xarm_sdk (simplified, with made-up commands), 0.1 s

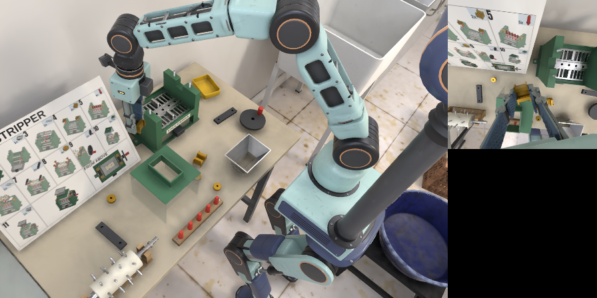R 523 284 976, -1 1 -100, 37 -93 -1, 30. Base. Camera -7 683 1749, 31 -52 -80, -75 -64 13
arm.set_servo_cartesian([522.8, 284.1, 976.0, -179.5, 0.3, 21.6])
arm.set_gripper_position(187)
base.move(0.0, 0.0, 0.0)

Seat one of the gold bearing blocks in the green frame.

arm.set_servo_cartesian([554.4, 247.7, 984.0, -180.0, 0.4, 12.5])
arm.set_gripper_position(0)
base.move(-0.2, 0.1, 0.0)
